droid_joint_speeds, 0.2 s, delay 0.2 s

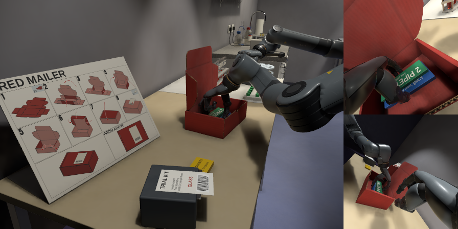R joints 3 61 4 107 119 -56 -57, 545 -278 158, 28 49 -83, 42 71 56, 4, tips 17 32 123, 25 61 125, 6 44 75, -13 40 67. L joints 50 21 -65 90 21 -75 67, 593 -65 37, -1 1 -100, -99 15 2, 55, tips 17 -11 123, 27 -81 124, 6 -84 124, -13 -41 63. Torso joints 687. Base. Camera 354 868 404, 39 -85 -36, -91 -41 -1

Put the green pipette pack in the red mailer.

[-0.01, 0.00, 0.00, 0.01, 0.00, 0.00, 0.00, 0.95, 0.000, 0.000, 0.000, 0.000, 0.000, 0.000, 0.000, 0.000, 0.000, 0.000, 0.000, 0.000, 0.08, 0.10, 0.21, 0.39, 0.14, -0.38, -0.07, 0.42, 0.000, 0.000, 0.000, 0.000, 0.000, 0.000, 0.000, 0.000, 0.000, 0.000, 0.000, 0.000, 0.000, 0.000, 0.000, 0.00]
